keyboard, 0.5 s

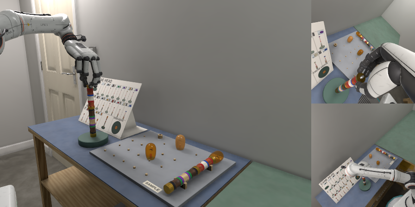R -298 145 974, 0 100 -1, 86 -1 -51, 24, tips 21 44 176, 34 89 178, 8 89 178, -15 61 80, -31 59 72. Base. Camera 429, 0 24 97, 100 0 0

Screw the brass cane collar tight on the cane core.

> a1 q4 z6 thumb -2 -13 2 index 1 8 1 middle 0 7 1
